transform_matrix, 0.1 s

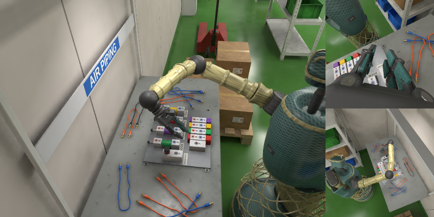R 684 -53 229, -60 32 -74, 75 53 -38, 30. Base. Camera 881 756 1078, -11 -76 -64, -98 17 -4
matrix: -0.271 0.755 -0.598 0.684 0.784 0.533 0.317 -0.053 0.558 -0.383 -0.736 0.229; gripper: 0.030
base: 0.000 0.000 0.000

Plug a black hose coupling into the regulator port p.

matrix: -0.130 0.827 -0.547 0.724 0.783 0.424 0.456 -0.100 0.609 -0.369 -0.702 0.216
